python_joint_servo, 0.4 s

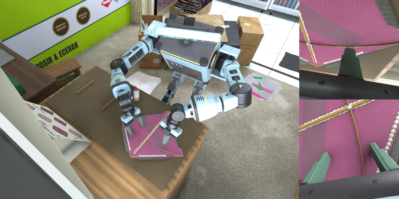R joints 110 19 -73 71 -96 76 -29, 637 -40 24, 9 38 -92, 98 -22 0, 80. L joints 140 31 -114 90 -92 59 51, 643 154 63, 35 -8 -93, 18 98 -2, 0. Torso joints 290. Base. Camera 1151 362 1034, -56 -34 -75, -53 85 1
right.servo_j([1.911, 0.330, -1.276, 1.245, -1.684, 1.331, -0.503])
right.gripper.move(0.080)
left.servo_j([2.444, 0.535, -1.994, 1.576, -1.609, 1.035, 0.897])
left.gripper.move(0.000)
torso.move(0.290)
base.move(0.000, 0.000, 0.000)

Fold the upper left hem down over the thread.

right.servo_j([1.906, 0.329, -1.280, 1.242, -1.688, 1.327, -0.507])
left.servo_j([2.297, 0.470, -1.836, 1.176, -1.377, 1.026, 0.007])
